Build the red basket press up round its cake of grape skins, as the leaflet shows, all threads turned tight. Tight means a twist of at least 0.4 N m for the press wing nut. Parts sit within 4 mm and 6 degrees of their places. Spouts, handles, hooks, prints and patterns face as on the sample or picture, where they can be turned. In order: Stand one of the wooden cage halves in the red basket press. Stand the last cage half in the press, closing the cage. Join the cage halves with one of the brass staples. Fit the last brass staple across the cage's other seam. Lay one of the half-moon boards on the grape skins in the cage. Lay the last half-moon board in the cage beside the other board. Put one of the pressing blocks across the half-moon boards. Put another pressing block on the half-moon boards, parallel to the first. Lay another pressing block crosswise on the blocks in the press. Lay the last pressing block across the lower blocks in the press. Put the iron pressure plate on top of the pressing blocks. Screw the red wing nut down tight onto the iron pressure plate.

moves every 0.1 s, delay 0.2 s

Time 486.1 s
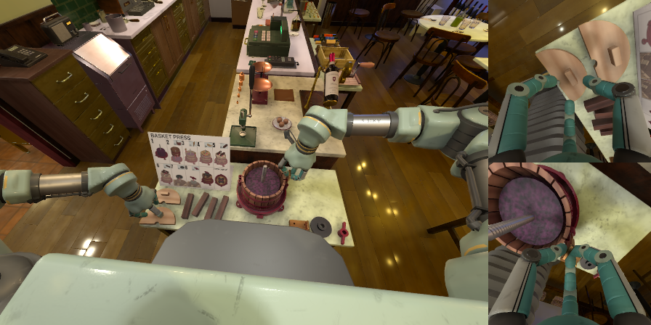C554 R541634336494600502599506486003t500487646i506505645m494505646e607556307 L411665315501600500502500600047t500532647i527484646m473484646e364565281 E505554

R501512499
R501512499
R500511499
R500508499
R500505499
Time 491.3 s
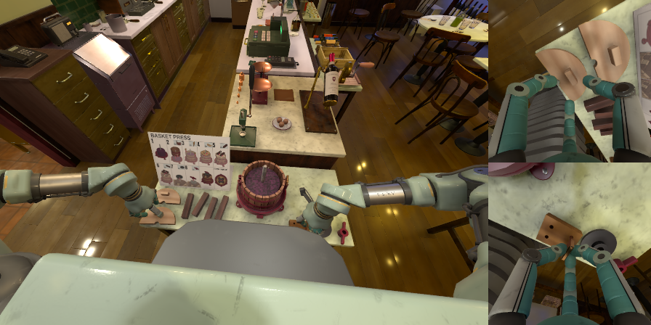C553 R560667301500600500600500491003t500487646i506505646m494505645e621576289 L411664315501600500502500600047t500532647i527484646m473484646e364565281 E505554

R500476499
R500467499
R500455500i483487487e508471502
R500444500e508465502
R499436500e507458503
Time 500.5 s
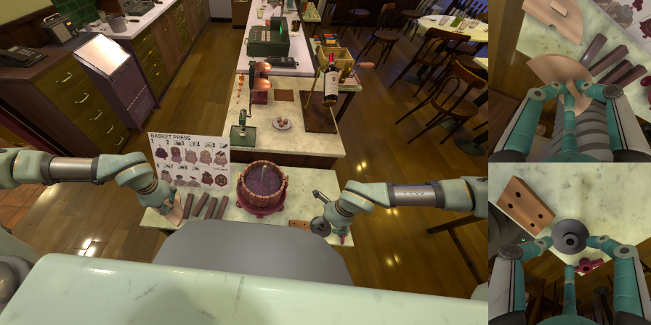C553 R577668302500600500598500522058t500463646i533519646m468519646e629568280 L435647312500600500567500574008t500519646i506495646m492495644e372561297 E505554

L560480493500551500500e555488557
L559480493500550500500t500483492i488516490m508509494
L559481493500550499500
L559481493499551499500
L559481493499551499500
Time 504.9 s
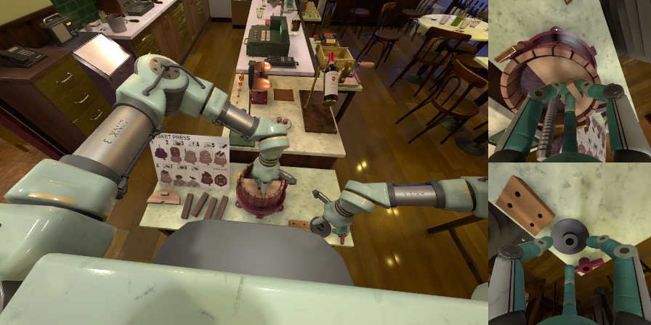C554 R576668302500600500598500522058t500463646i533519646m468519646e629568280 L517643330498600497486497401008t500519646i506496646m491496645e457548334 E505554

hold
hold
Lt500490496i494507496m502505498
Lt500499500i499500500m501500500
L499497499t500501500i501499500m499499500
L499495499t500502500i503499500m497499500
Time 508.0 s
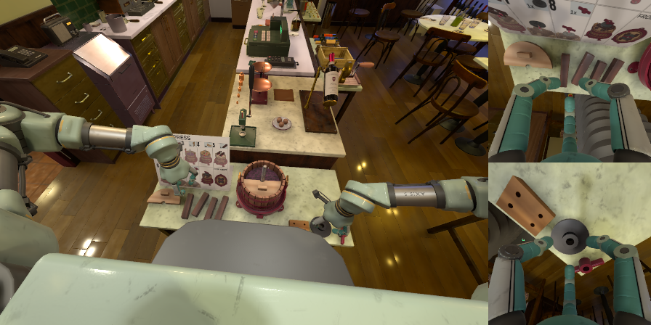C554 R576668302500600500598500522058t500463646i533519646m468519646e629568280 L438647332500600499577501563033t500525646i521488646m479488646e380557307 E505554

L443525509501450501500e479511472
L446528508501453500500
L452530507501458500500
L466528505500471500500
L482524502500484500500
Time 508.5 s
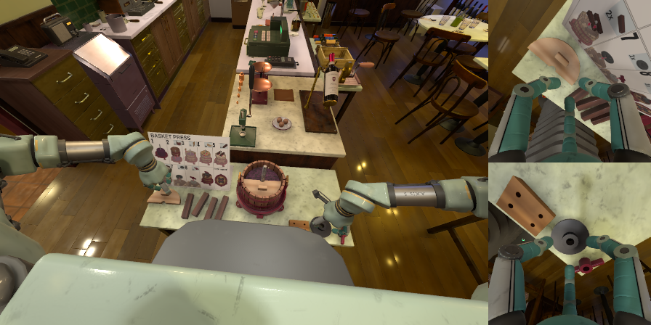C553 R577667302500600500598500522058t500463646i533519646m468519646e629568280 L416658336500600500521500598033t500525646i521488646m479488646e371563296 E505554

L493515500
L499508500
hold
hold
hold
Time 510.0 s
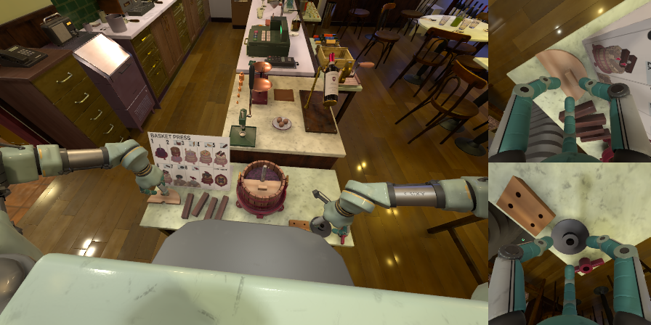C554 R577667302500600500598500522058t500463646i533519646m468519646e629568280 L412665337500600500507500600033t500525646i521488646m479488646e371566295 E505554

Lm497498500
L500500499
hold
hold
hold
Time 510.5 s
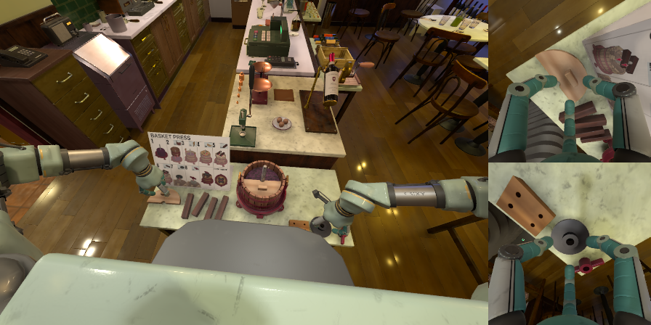C554 R577667302500600500598500522058t500463646i533519646m468519646e629567280 L412666337500600500507500600047t500532646i527485646m473484647e372567295 E505554

L501503499t500496500i496502500m504502500
L502508498
L503516498t500496500i496502500m504502500
L502521498t500496500i496502500m504503500
L502521499501500501500t500496500i496502500m504503500
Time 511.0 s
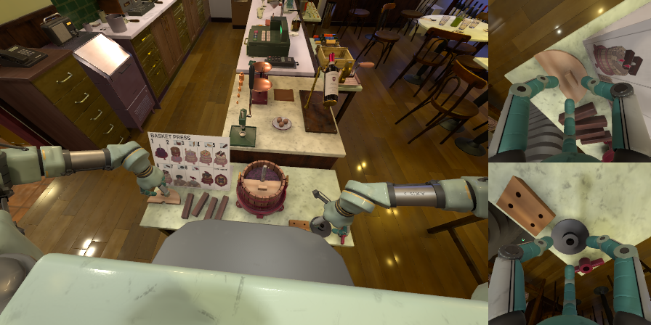C553 R577667302500600500598500522058t500463646i533519646m468519646e629567280 L412668337500600500507500600040t500528646i524486646m476486647e372568295 E505554

L500517499t500496500i496502500m504503500
L501510500t500496500i496502500m504502500
L500504499t500496500i496502500m504502500
Lt500496500i496502500m504502500
Lt500496500i496503500m504502500
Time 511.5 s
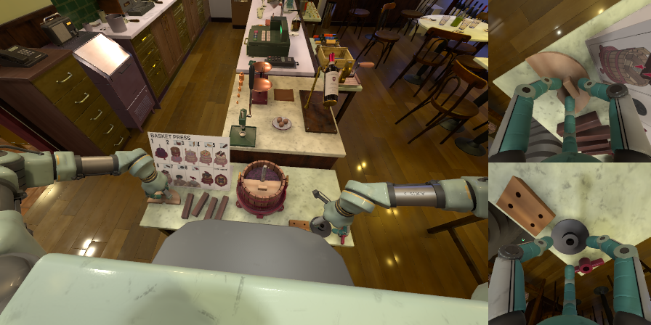C554 R576667302500600500598500522058t500463646i533519646m468519646e629567280 L412675337499600500507500600026t500521646i518489646m482490647e374572297 E505554

Lt500496500i496503500m504502500
Lt500496500i496503500m505503500
Lt500501500i495503500m505503500
Li495503500m500500499
Li494503499m500500499
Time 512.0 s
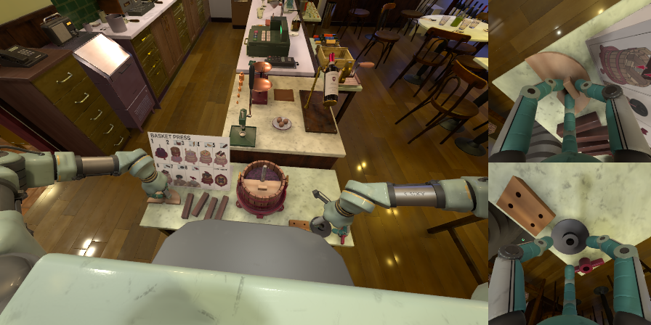C553 R576667302500600500598500522058t500463646i533519646m468519646e629567280 L412675337499600500507500600018t500519647i514492648m486492648e374572297 E505554

Li494504499
Li498502499m501501500
Lt500494497i492505495m508505496
L501494499t500488495i486509491m515509492
L502486499t500484493i482511487m518510489
L506471500m513509491
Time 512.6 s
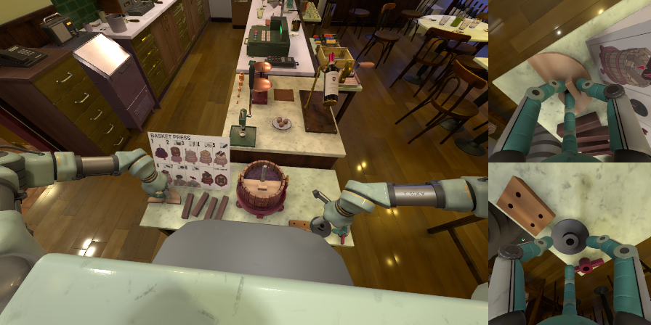C554 R577667302500600500598500522058t500463646i533519646m468519646e629568280 L412675337499600500507500600013t500520646i510494647m489494645e374572297 E505554

L515457501t500485493i486512490m511509493
L528448502m510509493e501477509
L541446504e508479517
L551449505e516480526
L559454506t500485493i488513490
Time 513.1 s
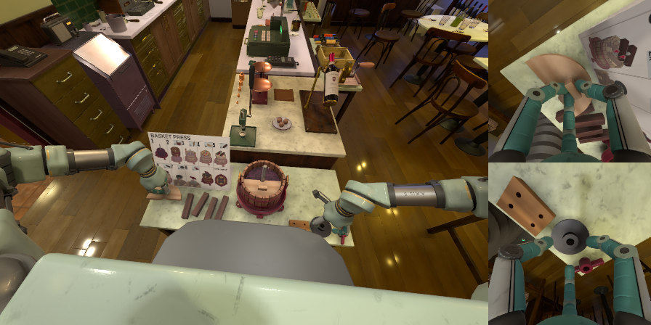C553 R577667302500600500598500522058t500463646i533519646m468519646e630567280 L418662337500600501507499600008t500518646i506494645m492494644e374565298 E505554

L563458506
L564460506500501500500
L564460506i488514490m510510493
L564460506
L564460506
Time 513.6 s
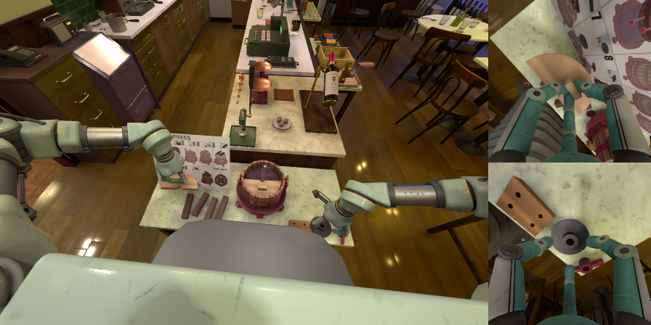C554 R576667302500600500598500522058t500463646i533519646m468519646e629567280 L444643340499600501507499600008t500518646i507495645m492495644e385559311 E505554

L564461505
L564461506500501500500i489514491m509510493
L564461506
L564460506
L564460506
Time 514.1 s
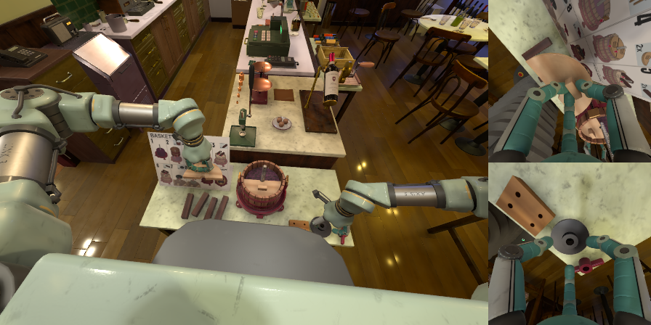C554 R576667302500600500598500522058t500463646i533519646m468519646e629567280 L467629343499600501508499600008t500519646i507495646m493495644e404553325 E505554

L564460506500501499500t500484492m508510493
L564460506
L564461506i490515490
L564463506
L562476505m507510494
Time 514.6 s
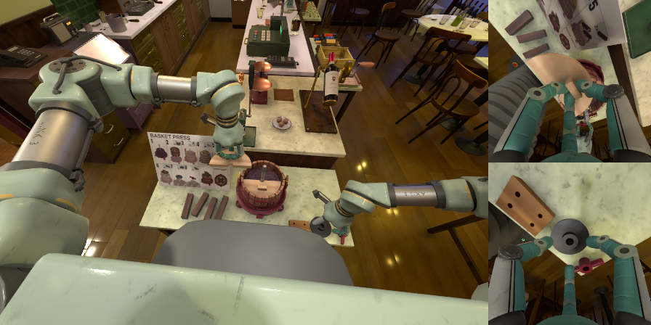C554 R576667302500600500598500522058t500463646i533519646m468519646e629567280 L493614346499600500509500600008t500519646i507495646m492495644e427545333 E505554

L559497505
L547524504
L529547502i491515491m506510494
L513559501
L503560499
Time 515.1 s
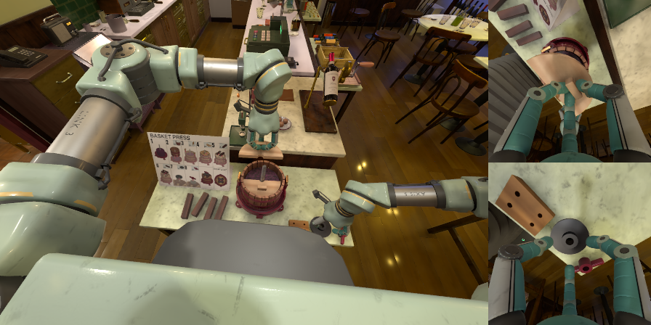C554 R576668302500600500598500522058t500463646i533519646m468519646e629567280 L516611348499600500509500600008t500519646i507496646m492496644e449546335 E505554

L499551499
L499537498501501500500
L499523499
Lt500483491i492515492m505510495
L499503499
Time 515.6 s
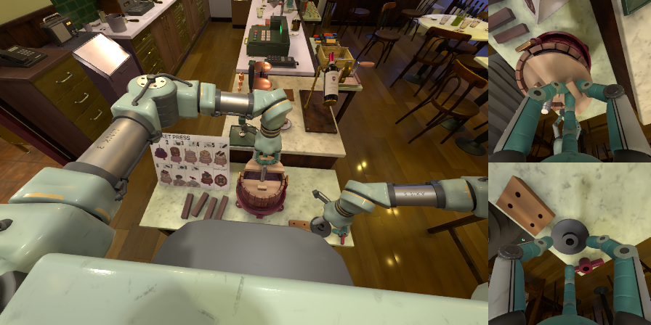C554 R576667302500600500598500522058t500463646i533519646m468519646e629567280 L518632348499600500510500600008t500519646i507496646m492496644e451559334 E505554

hold
hold
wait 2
L498498499t500482491i492514492m504511495
hold
hold
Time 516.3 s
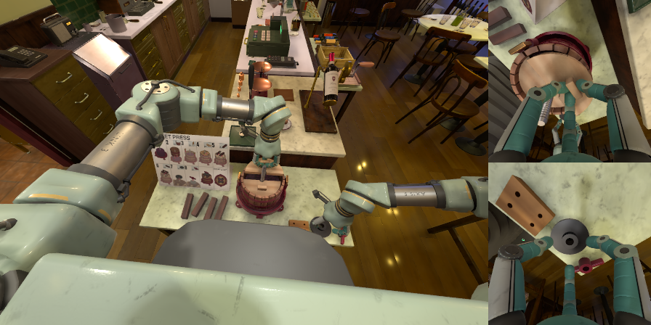C554 R576667302500600500598500522058t500463646i533519646m468519646e629567280 L518634348499600501510499599009t500519646i507496646m492496644e451560334 E505554

L496499496
L495500493501501500500
L495502492
L497505494
L499508496
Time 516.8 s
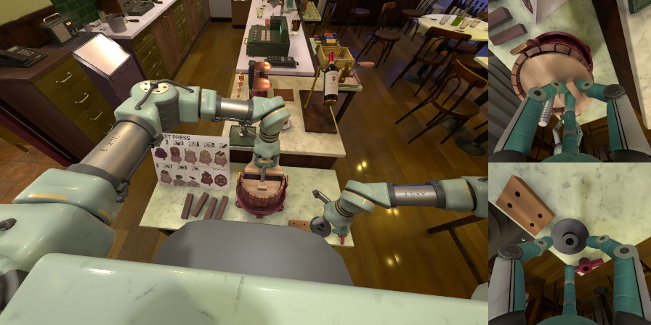C554 R576667302500600500598500522058t500463646i533519646m468519646e629567280 L517635347499600501510499599009t500519646i507496646m492496644e450560334 E505554

L499511498
L499513498
L499514499
L499512499
L499510499
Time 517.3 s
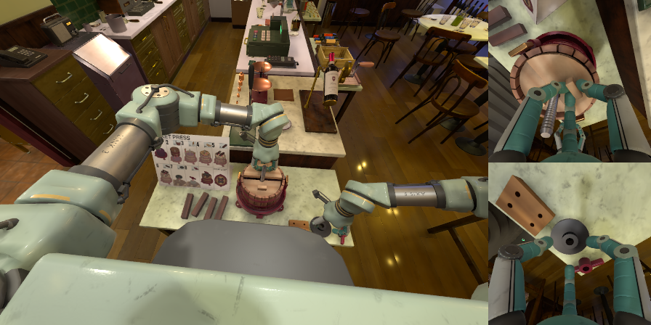C554 R576667302500600500598500522058t500463646i533519646m468519646e629567280 L517639346499600502511499599009t500519646i507496646m492496644e450563334 E505554

L499507499
L499505499
hold
hold
hold
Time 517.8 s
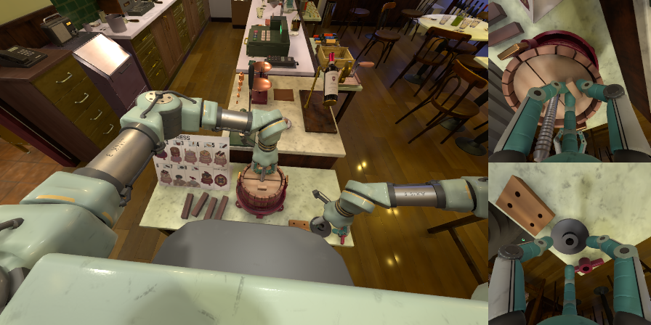C554 R576667302500600500598500522058t500463646i533519646m468519646e629567280 L517643346499600502511499599009t500519646i507496646m492496644e451566333 E505554

Lt500486493i494510494m504506497
L499498499t500495498i498504498m501503499
L499497499t500501500i501500500m499500500
L499495499t500502500i502499500m498499500
L499488499t500503500i503499500m497499500
L499478499t500503500i504498500m496498500
L499462499t500507500i512493500m490494501
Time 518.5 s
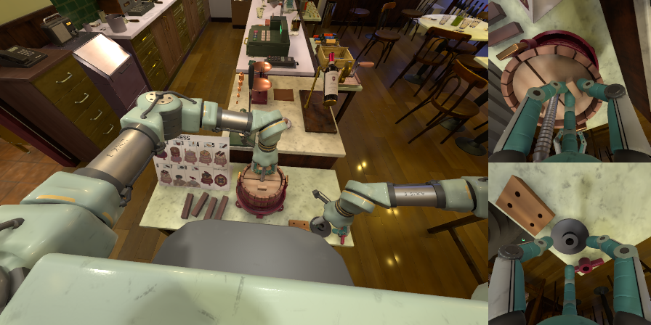C554 R576667302500600500598500522058t500463646i533519646m468519646e629567280 L517643346499600502511498599013t500522647i509494646m491495645e450565333 E505554

L498448499t500504500i511494500m490494501
L498436498500501500500t500501500m492495501
L493434497500504500500t500497500m496497501
L480445493500515500500
L464464489500527501500m499499501
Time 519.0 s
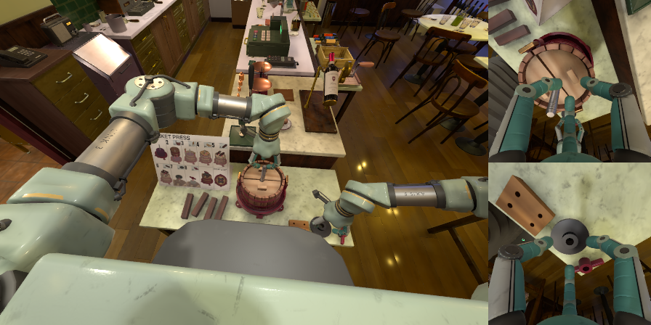C554 R576667302500600500598500522058t500463646i533519646m468519646e629567280 L517626346499600502511498599033t500527647i520488646m480489646e448552335 E505554

L451492486499537501500
L445516484499541501500
L444533483499543501500
L444541483499543500500
L445543483499543500500
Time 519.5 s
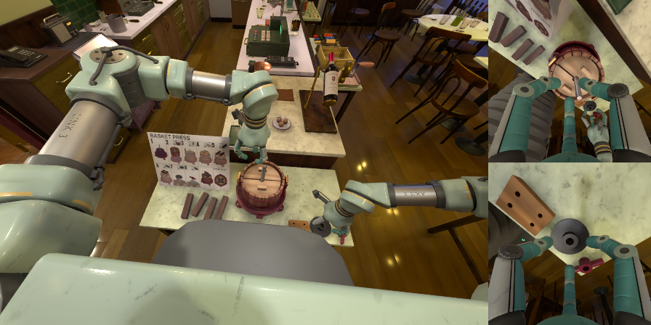C554 R576667302500600500598500522058t500463646i533519646m468519646e629567280 L502618342499600502550499587033t500525647i521488646m479487647e431546334 E505554

L444543483499543500500
L444543483499543500500
L444542483499544500500
L444542483499543500500
L445543483499543500500
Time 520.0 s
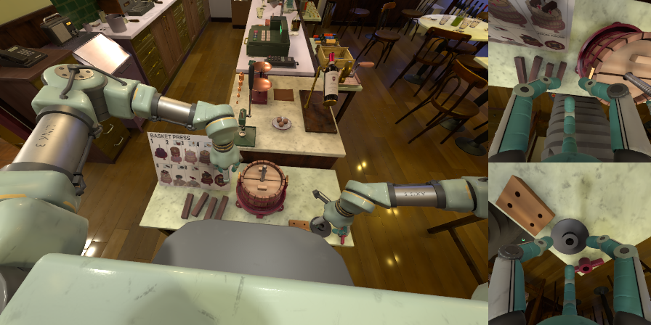C554 R576667302500600500598500522058t500463646i533519646m468519646e629567280 L478637335500600501593500537033t500525647i521488646m479487647e413552329 E505554

L445543484500543500500
L447544484500542500500
L452543485500538500500
L459542487500532500500e477521483
L473535491500521500500e486521488
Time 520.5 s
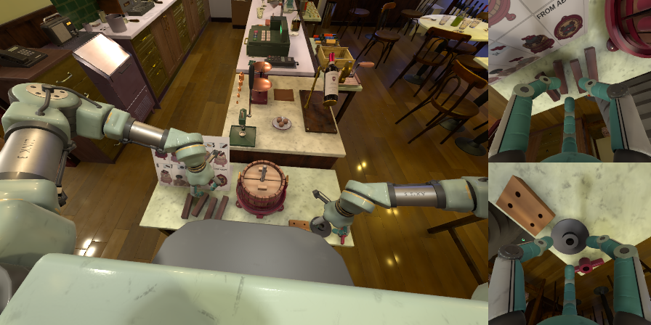C554 R576667302500600500598500522058t500463646i533519646m468519646e629567280 L458653330500600500599500485033t500525647i521488646m479487647e398557322 E505554

L485528495e495521493
L494516498
L498508499500502500500
hold
hold
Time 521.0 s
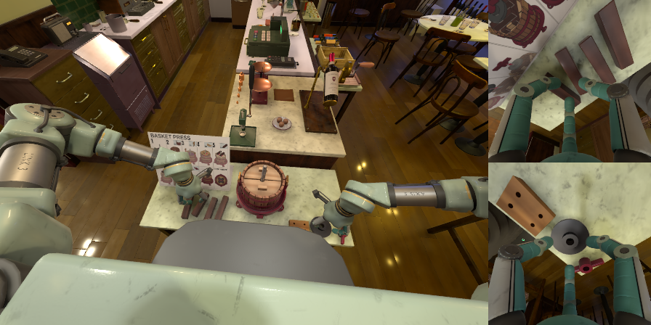C554 R576667302500600500598500522058t500463646i533519646m468519646e629567280 L449666327500600500593500462033t500525647i521488646m479487647e394564318 E505554

hold
hold
hold
L501499499
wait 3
Lt500508500i499501501m502501500
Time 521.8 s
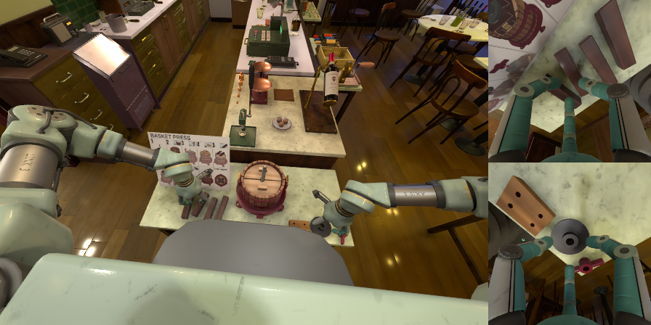C554 R576667302500600500598500522058t500463646i533519646m468519646e629567280 L449666328500600500592499461033t500525647i521488646m479487647e395564318 E505554

hold
Lt500509500i499501500
Lt500505500
Lt500503500
hold
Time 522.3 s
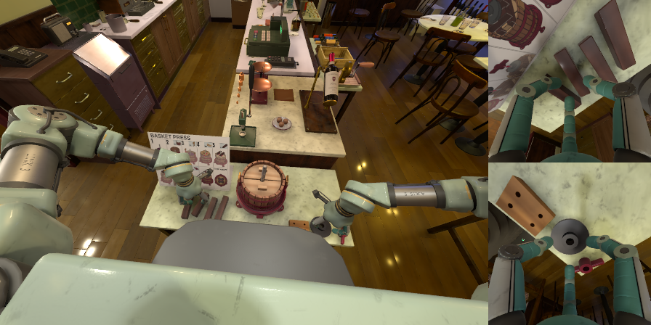C554 R576667302500600500598500522058t500463646i533519646m468519646e629567280 L449666328500600500592499461037t500534647i520489647m480488647e395564318 E505554

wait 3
L501503499
L502508499
L502514499
L501517499
L500516500
L500515499
